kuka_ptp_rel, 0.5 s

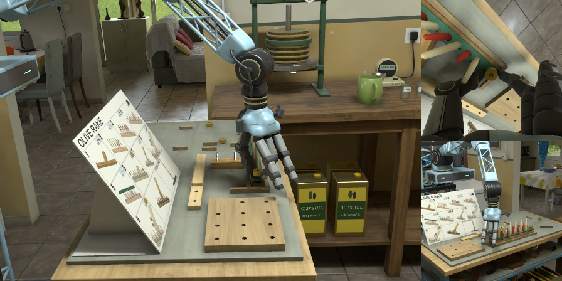R joints -3 65 -18 71 22 47 29, 879 -107 70, 1 0 -100, 65 -76 0, 29, tips 0 -28 176, 30 105 173, 0 24 178, -30 109 169. Torso joints 675. Base. Camera 835 -1228 565, -7 94 -34, 100 5 -5

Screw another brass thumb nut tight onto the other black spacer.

PTP_REL {A1 4.89, A2 -1.00, A3 8.73, A4 -0.08, A5 -10.77, A6 -1.17, A7 -36.84}
GRIP(25.5)
SET_ring({ring_x 0.0, ring_y 1.6, ring_z -0.8})
